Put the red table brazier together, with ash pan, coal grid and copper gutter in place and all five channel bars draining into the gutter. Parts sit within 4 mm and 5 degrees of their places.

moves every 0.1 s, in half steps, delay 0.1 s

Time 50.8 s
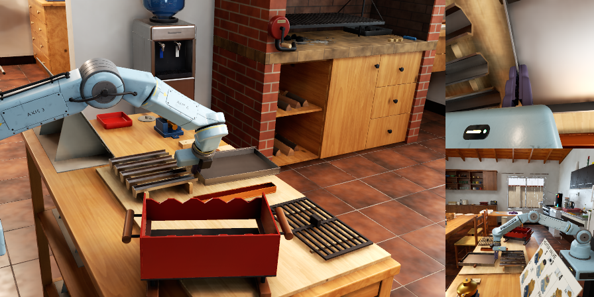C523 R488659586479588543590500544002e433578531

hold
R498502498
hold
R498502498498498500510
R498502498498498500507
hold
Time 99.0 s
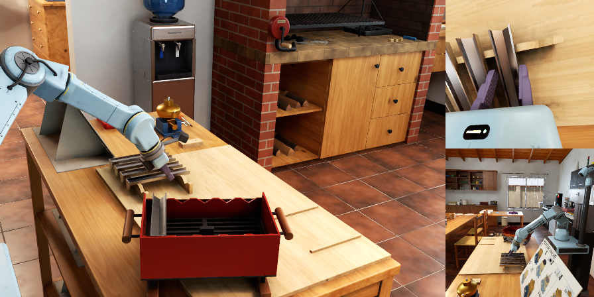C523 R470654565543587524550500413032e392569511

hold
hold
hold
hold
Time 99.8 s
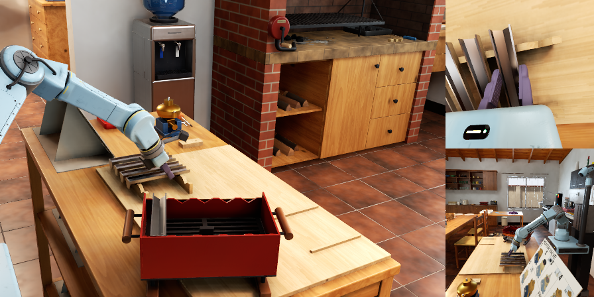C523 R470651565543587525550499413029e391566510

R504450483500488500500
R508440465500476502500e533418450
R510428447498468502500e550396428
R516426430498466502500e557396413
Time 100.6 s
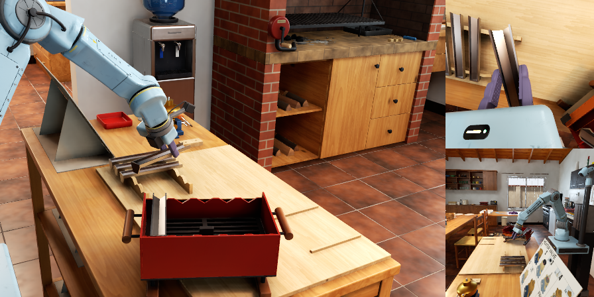C523 R476625539528587540582499443029e410531478

R521466401498464502500
R521474401498466502500
R523480397498466502500
R523486395498466502500
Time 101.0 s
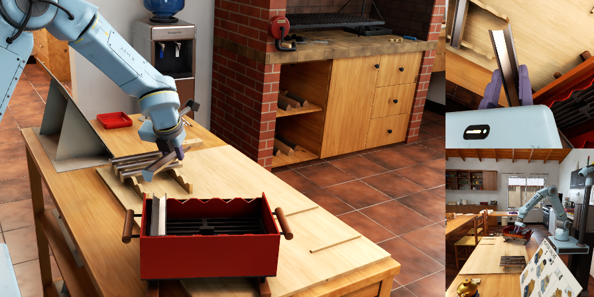C523 R481618517517588545595499467029e420522458

R521492397498466502500
R523500395498464502500
R523506395498466502500
R520514407498468502500
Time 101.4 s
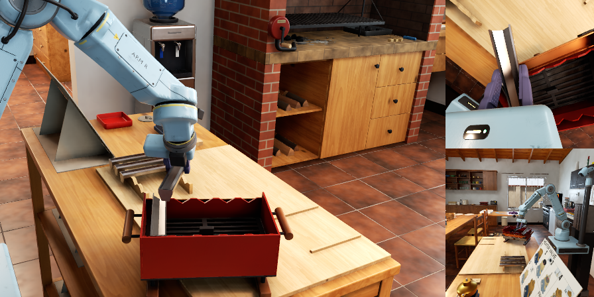C523 R486617494504588547600499493029e426520446

R515516422498472502500
R512516442498480502500
R508512463498488500500
R504506483498494500500
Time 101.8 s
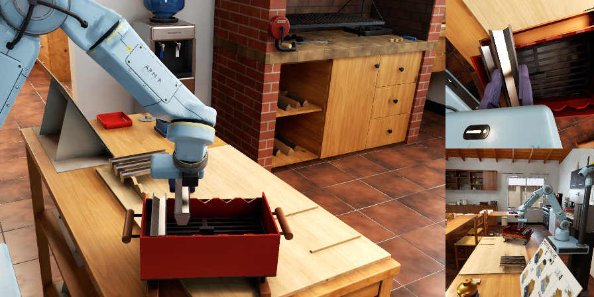C523 R488620481496588547600500510029e431521441

hold
R500500500
hold
R500502500
R500516500
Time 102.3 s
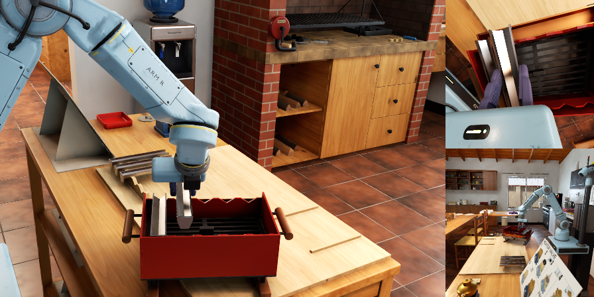C523 R489621481495589546599500510029e432521441

R500532502
R500538502
R498534500
R500526498
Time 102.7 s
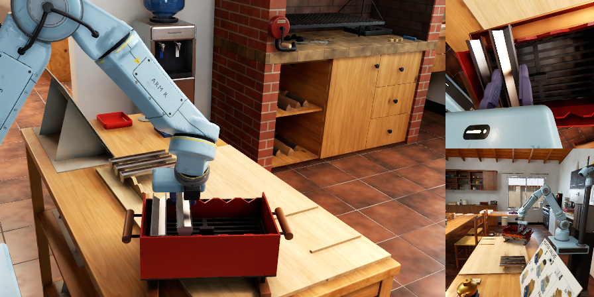C523 R488628481495589546599500510029e436524443

R500518500
R500508500
hold
hold
R500500500500500498510
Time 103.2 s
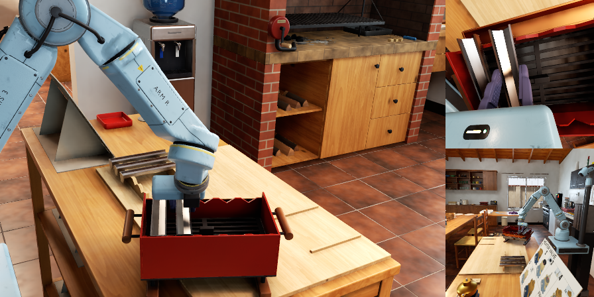C523 R488631481495588546599500510029e437525444

R500500500500500498505
hold
hold
R500494500
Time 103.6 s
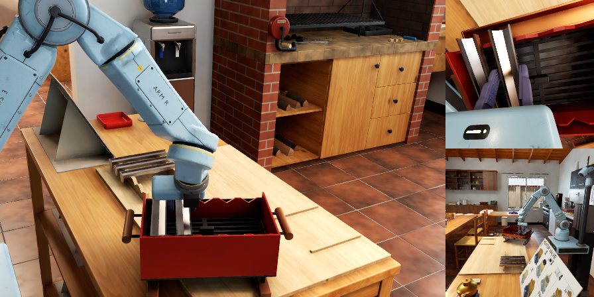C523 R489631481496588546599499510034e437525443

R502480500500500502500
R502472502
R501472508500502500500
R495478527500510500500
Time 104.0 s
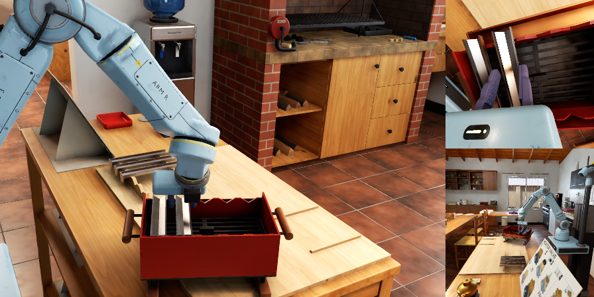C523 R489626481495588546600500510034e434523443

R487488550500518500500
R480498575502524500500
R478502591502530500500
R477508597502534500504
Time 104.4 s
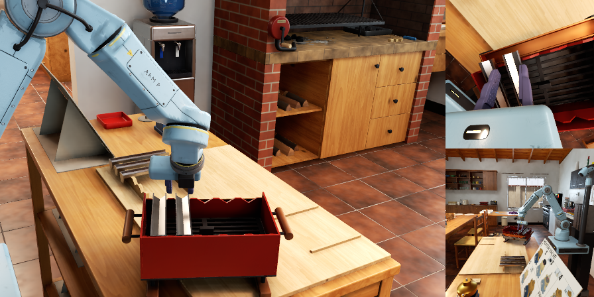C523 R486624494502588547600500495034e429523449

R477514599502534500500
R477520597500534500500
R475524597500534498500
R476524595502534498500
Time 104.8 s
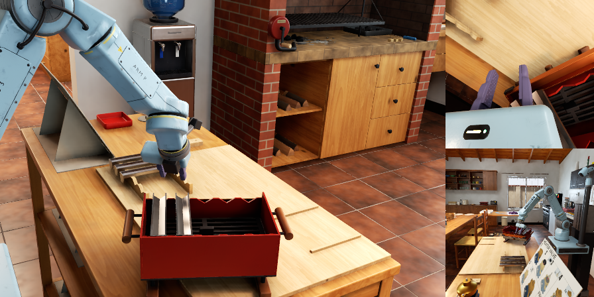C523 R480628516514588545595501469038e424526462

R476528595502534498500
R477530597502534498500
R475530597502534498500
R476532595502532500500
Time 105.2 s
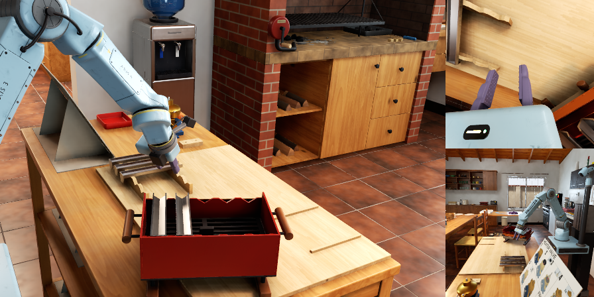C523 R475634537526587541584500445038e413535481

R478532593502532500500
R478530593500534498500
R476528595500534498500
R476526589502530498500
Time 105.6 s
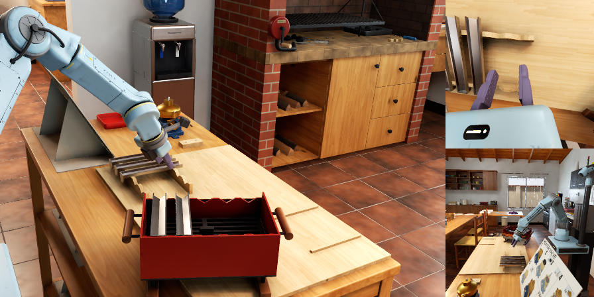C523 R469641558536587533567501426038e395554502

R481520579502528498500
R485514562500522498500
R489510544500514498500
R494504523500508498500
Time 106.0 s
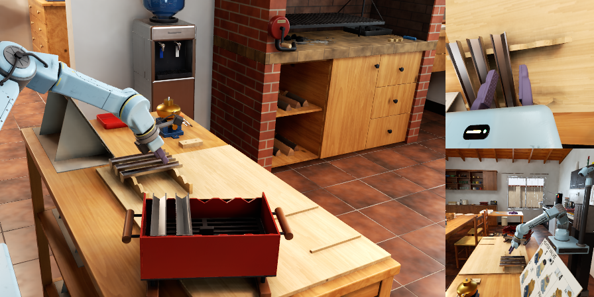C523 R465645573542587526552500415038e386570511

hold
hold
R500500500
hold
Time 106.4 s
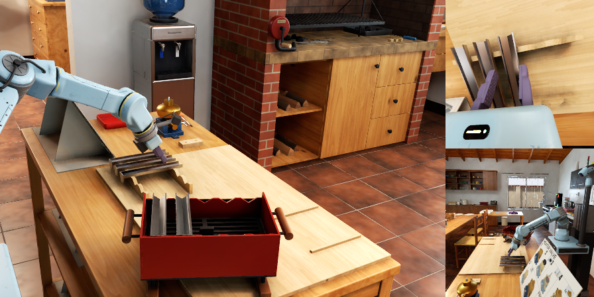C523 R465645575543587525550500413038e386571512

R500510500
R500524500
R500532500502500500500
R500534502
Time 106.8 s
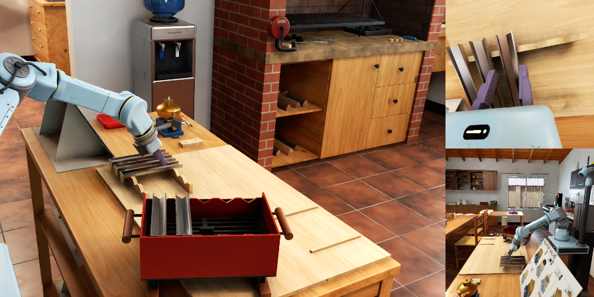C523 R464650575543586525550500413038e386574513

R498530502
R498522504
R498510502
hold
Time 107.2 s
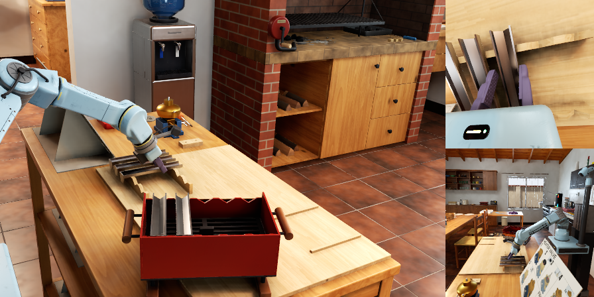C523 R464654576543586526550501413038e386576514

hold
R500500500500500500462
hold
hold
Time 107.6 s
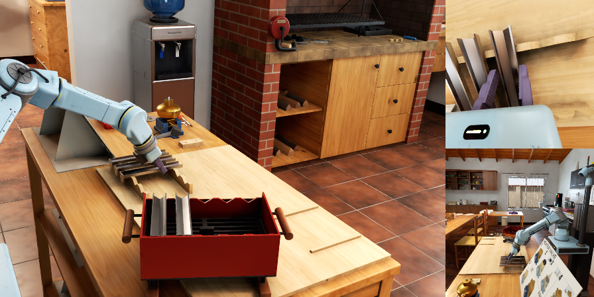C523 R464654576543586526550501413030e386576514

hold
hold
hold
hold
